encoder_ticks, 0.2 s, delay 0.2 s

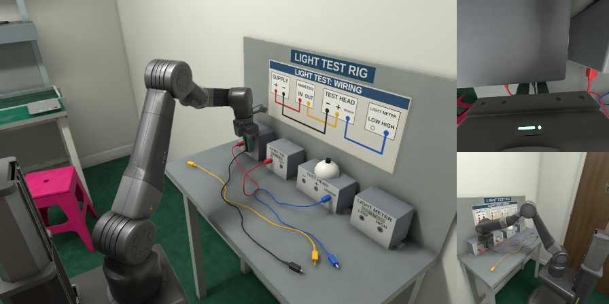R joints -34 45 63 -5 65 33, 623 286 917, 14 0 -99, 6 -100 1, 14. Torso joints 376. Base. Camera 16 -673 1537, 41 77 -49, 87 -49 -4
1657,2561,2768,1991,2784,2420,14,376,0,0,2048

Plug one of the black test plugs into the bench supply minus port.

1657,2561,2766,1991,2788,2418,24,376,0,0,2048
